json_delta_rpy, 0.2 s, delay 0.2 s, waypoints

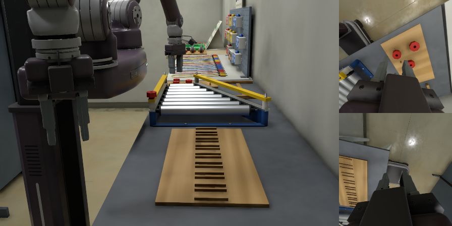R 101 -443 148, 0 0 -100, -92 -40 0, 40. L 199 607 80, 0 -1 -100, 60 80 -1, 42. Base. Camera 315 -929 325, -9 95 -28, 100 9 -3

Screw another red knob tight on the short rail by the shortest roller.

{"right": {"position": {"x": 0.1, "y": -0.8, "z": -0.4}, "rotation": {"roll": 0.1, "pitch": 0.0, "yaw": 0.0}}, "left": {"position": {"x": -0.8, "y": 5.0, "z": -3.5}, "rotation": {"roll": 0.4, "pitch": 0.1, "yaw": -0.1}}, "base": {"forward": 0.2, "left": -0.4, "turn_left": 0.0}}
